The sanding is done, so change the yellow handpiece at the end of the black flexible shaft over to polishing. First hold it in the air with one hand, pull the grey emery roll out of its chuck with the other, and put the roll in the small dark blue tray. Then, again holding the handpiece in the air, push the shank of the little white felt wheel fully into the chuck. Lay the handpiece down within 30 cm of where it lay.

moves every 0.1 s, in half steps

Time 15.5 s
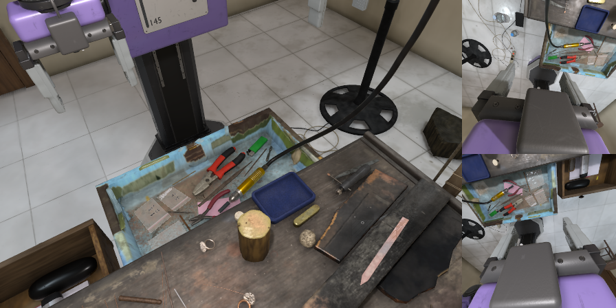C550 R448569339500600500413500450094e388522398 L545569387500600500413500450094e520519467

R500500500500500500460 L500500500500500500460
R502502502500498498460 L496506499500504500460
R504504501500494498468 L491514495498508500473
R509508505499486494500 L482530491498516500500
R511512506499476492500 L471544486496526501500
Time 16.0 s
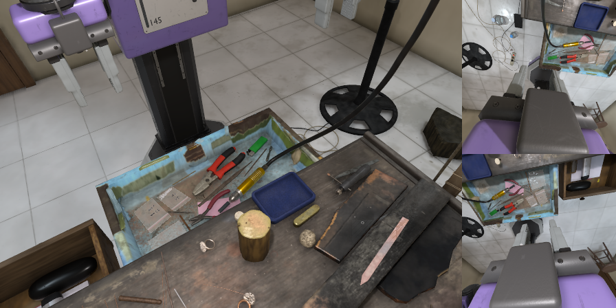C550 R449569339502600500416501446042e388523397 L543572386500600499411500455050e520519467

R515518508498468488500 L463560482496536501500
R520522509498462486500 L454572477494542501500
R522524511498460486500 L449578474494546501500
R524526510497458484500 L449582474494548501500
R524526510497456484500 L447584474492548501500
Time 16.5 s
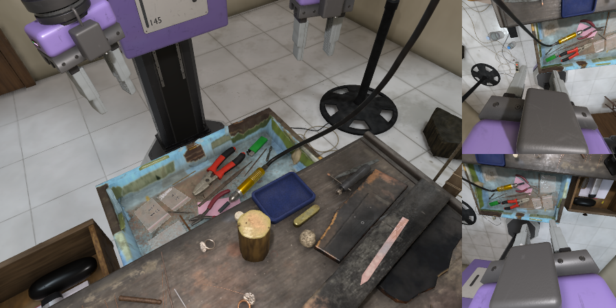C550 R453574341511599500433507426042e383526395 L534586381499600496401498483050e519520465

R524526510497456484500 L447584474492548501500
R524524512497456484500e474532478 L447584472492548501500
R522524513497458484500 L447582472492548501500
R522524513497458484500 L447582472492548501500
R522526513499456484500 L445582474494548501500
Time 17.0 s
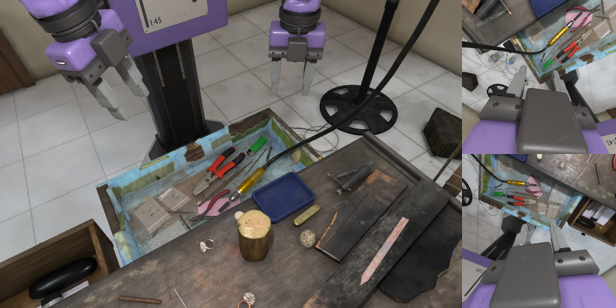C550 R457579344521598503460512409042e378532391 L523603376496600492401497517050e520523461

R524524512499456484500 L445584474494550501500
R525526514499456484500 L447584474492550501500
R523524515497458484500 L450586476492548501500
R520524513497458484500 L452586477492546501500
R520522513497462484500 L456588481494544499500
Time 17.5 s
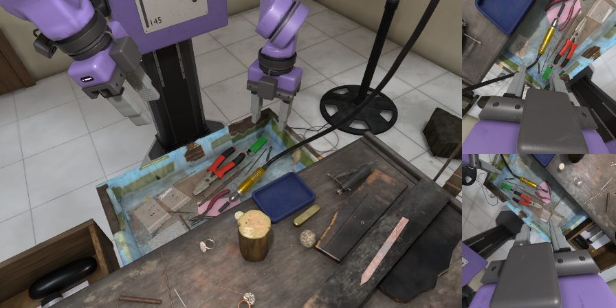C550 R462584346530595510490514401042e376537387 L513620370492599490413498549050e521531453

R518520511498464486500 L463586482494540499500
R516518510498470488500 L473582486494534501500
R513514508498474490500 L482572491496526501500
R509510507499480492500 L489558496496518501500
R507508505499486496500 L494542499498512500500
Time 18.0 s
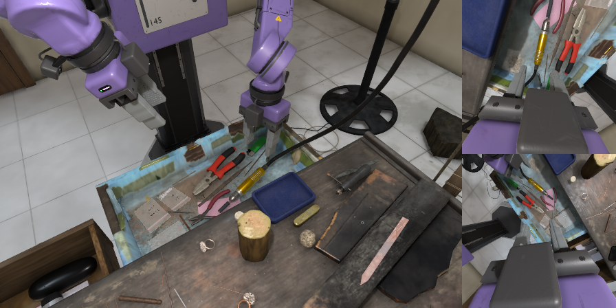C550 R465587348534593515510513401042e375541385 L509635368490599489424500565050e522539447

R505504503500492498500 L498528500
R502502502500496498500
hold
hold
hold
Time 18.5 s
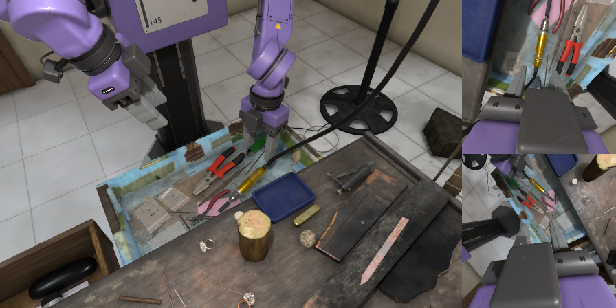C550 R465588348535592516513512402042e375542385 L508638368490599489426500567050e522541446

L498510498500502500486
L497524496
L495546493
L494564489
L494578487500502500500
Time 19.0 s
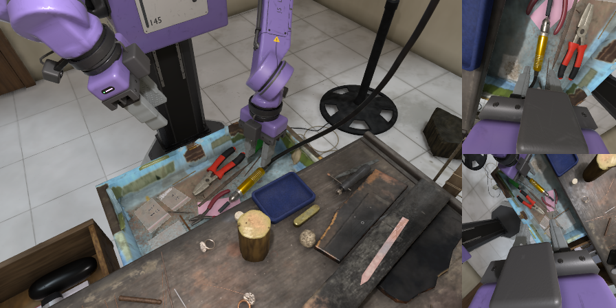C550 R465588348535592516513512402042e375542385 L508645367489599489426500567036e522545444

L494584489
L497576492
L497566496
L498550500
L500536500
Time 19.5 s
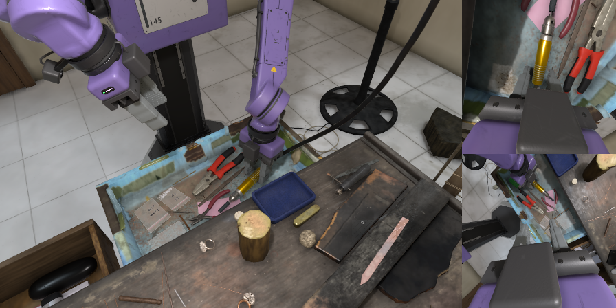C550 R465588348535592516513512402042e375542385 L507659365489599489427500568036e521555439

hold
hold
L500502500
hold
hold
L500500500500500500464
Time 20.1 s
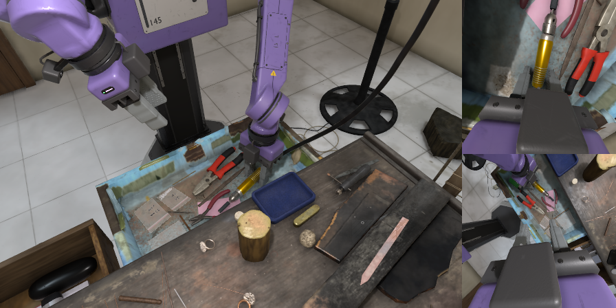C550 R465588348535592516513512402042e375542385 L507661366489599489427500568036e521557439

hold
hold
hold
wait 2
R503502504500498500488 L500484500
R505506507500494498500 L500468500
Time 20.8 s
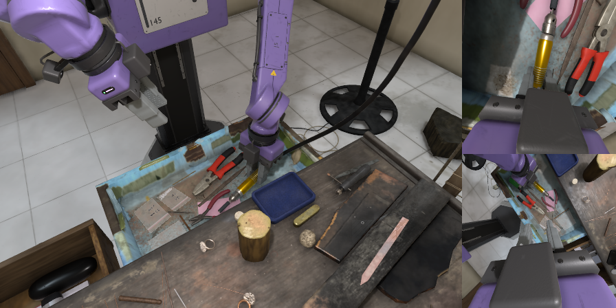C550 R465588348535592516513512402030e375542385 L507660365489599489427500568023e521557439

R510512511499490496500 L500436500498502500500
R513518516497486496500 L500410502498504500500
R517526520497482494500 L499384506498510500500
R520532523495478493500 L498370512498518502500
R522532525495476493500e500524488 L499364518498526502500
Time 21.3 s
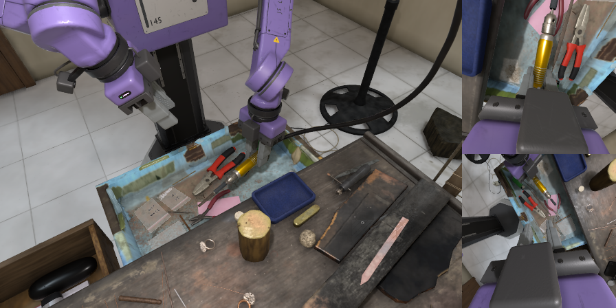C550 R468593352536591519525510404030e376544383 L507641366488599488431500572023e522545444

R522532525495476493500e502524488 L498366525498534502500
R522530523497478492500e504520487 L498380527496538503500
R520528521497480492500 L498396527496538503500
R515524520497482494500 L500416524496532503500
R515522516497484494500 L499434520498528500500
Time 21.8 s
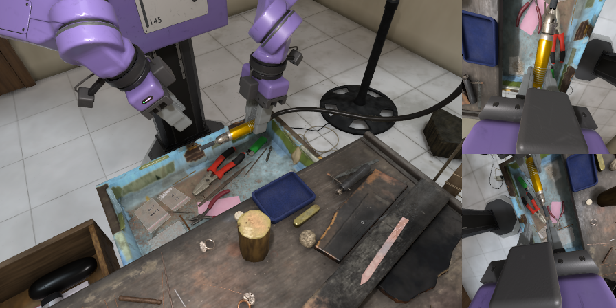C550 R472598356537590522539506408030e376547381 L507620371483598489450501586023e527534453

R519528515 L499450516498520500500
R525540516 L500464512500516500500
R527548518
R529552518 L501488504
R527546516
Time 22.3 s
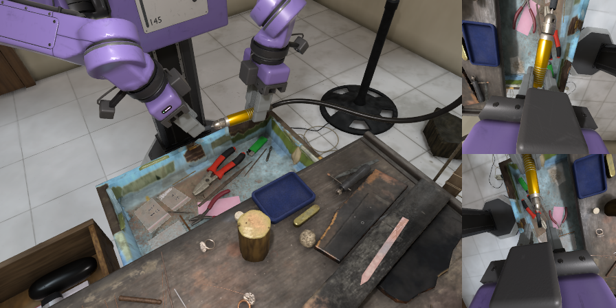C550 R477607359537590523542505410030e379549379 L506614373482598491457501590023e529532456

R525540514
R518530511
R513522508 L500498500498500498500
hold
hold
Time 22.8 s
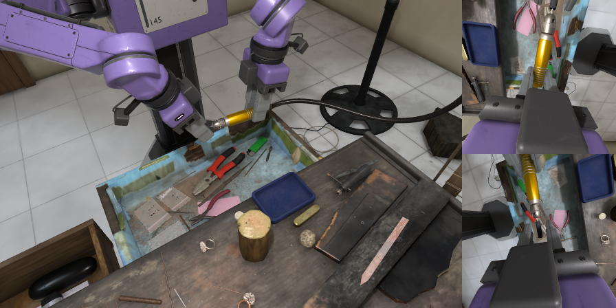C550 R480612361538590523542505409030e382550378 L506614373482598490457501590023e529531456

hold
R500500502
hold
hold
R500500500500500500470
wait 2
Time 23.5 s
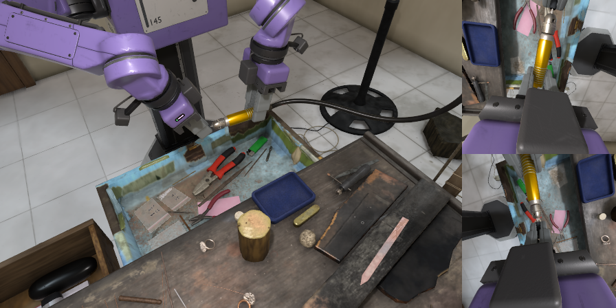C550 R481612361538590523542505409008e382550378 L506614373482598490457501590023e529531457

L500496500500502498500
hold
hold
hold
R494498499 L500498502
R487498496
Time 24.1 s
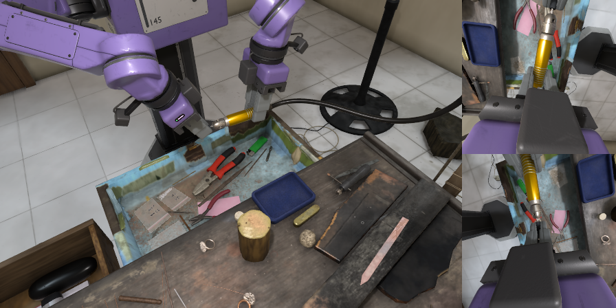C550 R480612361538590523542505410008e382550378 L506614373482598490457501590023e529531456

R476498490
R465498483
R447498474e460514506
R444496464500504500500
R481500454498516498500
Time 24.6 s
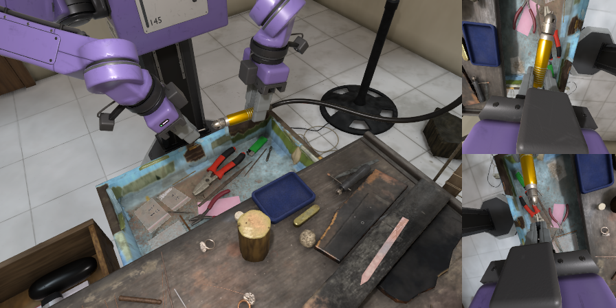C550 R473612357538590523542505409008e376552379 L506614373482598490458501591023e529531457

R532506444498530498500
R584512442496542499500 L502498500500500498500
R618516443495548497500
R635516446495552495500e616490488
R642516449495552495500e624498492
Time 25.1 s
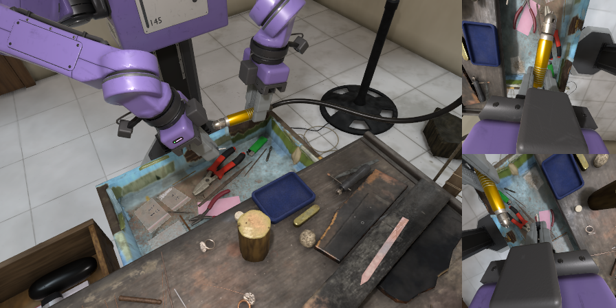C550 R488614346543590511517503402008e389550377 L507614373482598490458501591023e529532456

R642516451495552495500
R638518452495550495500
R625528458495546495500
R604540463495540495500
R573550474495532495500
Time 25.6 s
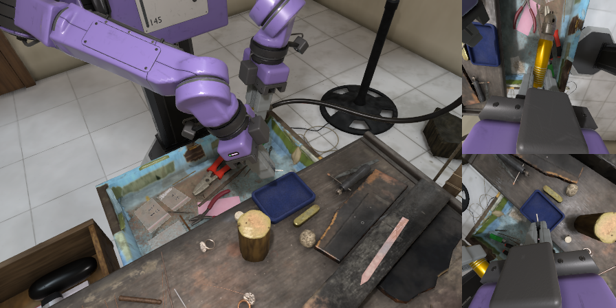C550 R511618338546589495487501401008e415553379 L506614373482598490458501591023e529531456

R546554483495522497500
R525548492497514496500
R512538498
R504522499
hold
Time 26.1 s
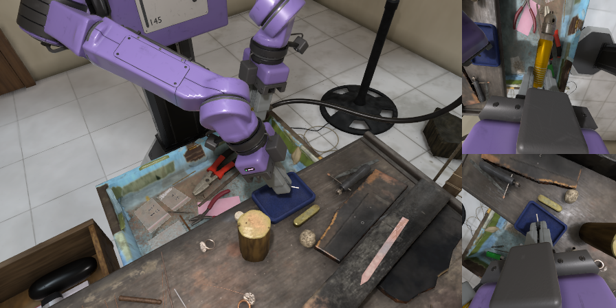C550 R519628335547588488474500403008e422557380 L506614373482598490458501591023e529531456

R500504502
hold
hold
hold
R500512500
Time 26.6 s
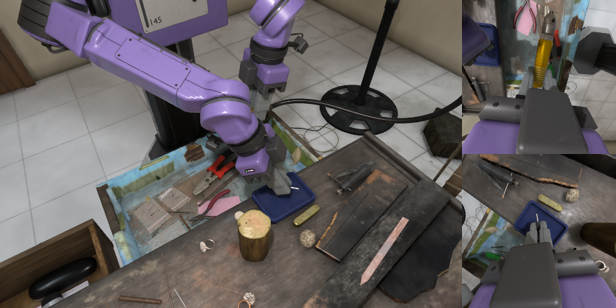C550 R519628335547588488474500403008e422557380 L506614373482598490458501591023e529531456

R500524500
R500532500
R500530500
R498520500
hold
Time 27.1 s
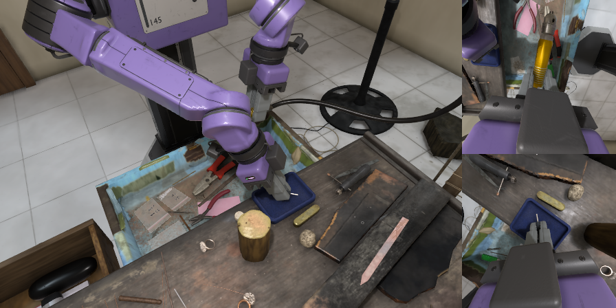C550 R519634335547588488474500403008e423559379 L506614373482598490458501591023e529531456

hold
hold
hold
R500500500500500500530
hold
hold
